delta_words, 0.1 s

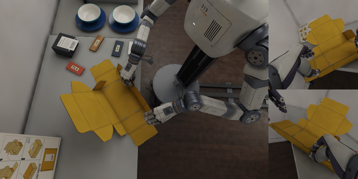R -9 892 337, 11 93 -34, -71 -17 -69, 0, tips 16 34 124, 22 46 124, 5 45 122, -13 47 121, -28 49 109. L 96 832 160, -44 90 4, 80 37 47, 59, tips 15 -10 124, 21 -84 125, 4 -84 125, -12 -85 122, -27 -87 109. Base. Camera 1728, 1 95 33, 100 -1 0

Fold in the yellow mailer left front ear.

R left 2 down 11 tipaway 1t503533485i496482491m500496498r500500500l500500500 L right 3 down 43 away 7 ccw 2 open 1t500500500i500500500m500500500r500500500l500500500 B500500500
